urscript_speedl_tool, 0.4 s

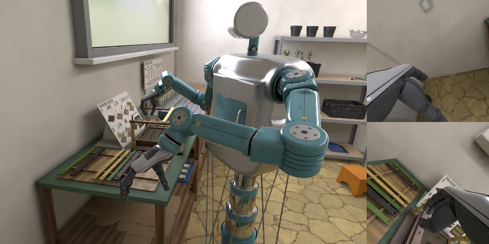R -184 409 1365, 1 100 -1, -98 1 19, 21, tips 16 29 124, 21 65 126, 4 65 126. L -91 404 601, 0 100 0, 91 0 41, 96, tips 15 12 123, 21 -106 124, 4 -106 125. Base. Camera 1456, 1 32 95, 100 -3 0

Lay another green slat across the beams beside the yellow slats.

speedl(in_tool([0.226, 0.012, 0.182, -0.01, -0.02, 0.03]), a=5) # right
rq_move(199) # right
set_thumb([0.000, 0.000, 0.000]) # right
set_index([0.000, 0.000, 0.000]) # right
set_middle([0.000, 0.000, 0.000]) # right
speedl(in_tool([0.000, 0.000, 0.000, 0.00, 0.00, 0.00]), a=5) # left
rq_move(0) # left
set_thumb([0.000, 0.000, 0.000]) # left
set_index([0.000, 0.000, 0.000]) # left
set_middle([0.000, 0.000, 0.000]) # left
set_base([0.000, 0.000, 0.000])
